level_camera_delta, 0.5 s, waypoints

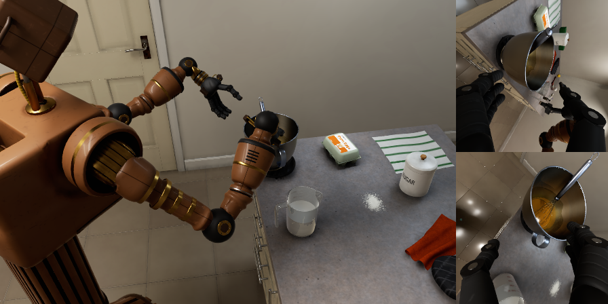R 88 949 1178, 3 82 57, 64 -45 62, 116, tips 0 -67 146, 23 66 147, 0 67 147, -23 68 147. L -31 934 1418, 72 56 -40, 49 -83 -27, 95, tips 0 57 145, 23 -56 147, 0 -56 147, -23 -56 147. Camera 1193, -3 64 77, 100 5 0

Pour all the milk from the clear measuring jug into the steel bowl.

R552526402514512530510t500492499i500508499m500506499r500506499 L520514488500500500499t500500500i500500500m500500500r500500500
